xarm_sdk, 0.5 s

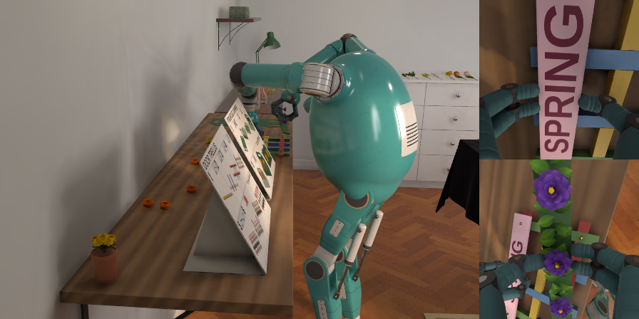R 442 -209 113, 42 3 -91, -66 -68 -33, 27, tips 0 -24 129, 12 20 131, -12 21 130. L 504 -35 20, 1 0 -100, -87 -50 -1, 43, tips 0 30 130, 12 -29 131, -12 -29 131. Base. Camera -796 1867 582, 56 -79 -27, -82 -58 1
right.set_servo_cartesian([441.6, -208.9, 112.8, -160.0, -15.4, -49.5])
right.set_gripper_position(182)
right.move_thumb(0.0, -23.5, 129.3)
right.move_index(11.5, 20.5, 130.6)
right.move_middle(-11.5, 20.6, 130.4)
left.set_servo_cartesian([503.6, -35.0, 20.3, -179.6, -0.5, -60.2])
left.set_gripper_position(288)
left.move_thumb(0.0, 30.5, 129.7)
left.move_index(11.5, -29.4, 130.8)
left.move_middle(-11.5, -29.4, 130.7)
base.move(0.0, 0.0, 0.0)

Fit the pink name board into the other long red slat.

right.set_servo_cartesian([441.5, -208.9, 112.9, -160.0, -15.4, -49.5])
right.set_gripper_position(83)
right.move_thumb(0.0, -17.6, 126.5)
right.move_index(11.5, 16.4, 129.4)
right.move_middle(-11.5, 15.7, 128.4)
left.set_servo_cartesian([503.7, -35.1, 12.9, -179.6, -0.5, -60.2])
left.set_gripper_position(314)
left.move_thumb(0.0, 32.9, 129.7)
left.move_index(11.5, -31.9, 130.9)
left.move_middle(-11.5, -31.9, 130.7)
base.move(-0.1, 0.1, 0.0)
